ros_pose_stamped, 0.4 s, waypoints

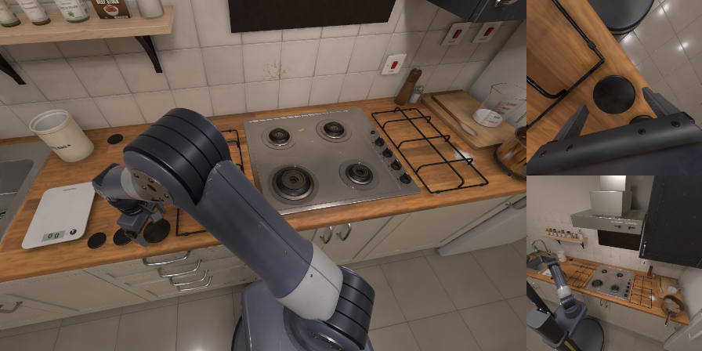R 373 418 34, 0 0 -100, -92 38 0, 100. Base. Head -10 52. Camera 15 142 675, 61 -11 -79, -17 -99 0
pose: {position: {x: 0.3734, y: 0.4180, z: 0.0345}, orientation: {x: 0.556, y: -0.831, z: 0.000, w: 0.003}}
gripper: {position: 0.1002}
base: {forward: 0.0000, left: 0.0000, turn_left: 0.000}
head: {pan: -0.173, tilt: 0.906}

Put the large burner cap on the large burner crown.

pose: {position: {x: 0.3734, y: 0.4180, z: 0.0165}, orientation: {x: 0.555, y: -0.832, z: 0.000, w: 0.000}}
base: {forward: 0.0000, left: 0.0003, turn_left: 0.000}
head: {pan: -0.168, tilt: 0.906}
